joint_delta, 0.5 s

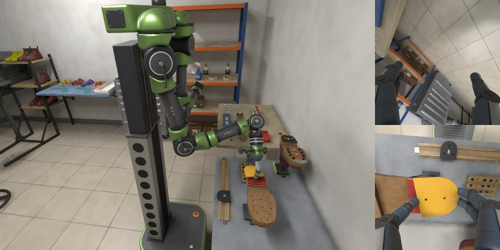R joints -18 5 102 -42 -108 -94, 481 -161 1027, 0 0 -100, -16 99 1, 71, tips 0 -44 145, 12 45 146, -12 44 146. L joints 79 -14 117 -28 -108 -33, 83 564 1004, -2 48 -88, -70 -63 -33, 126, tips 0 75 145, 12 -74 147, -12 -74 147. Torso joints 818. Base. Camera 306 -954 1703, -16 86 -48, 99 16 -3

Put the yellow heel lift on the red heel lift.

R542523462499480547485t500534491i500470495m500471495 L501500500500501499500 B500500500
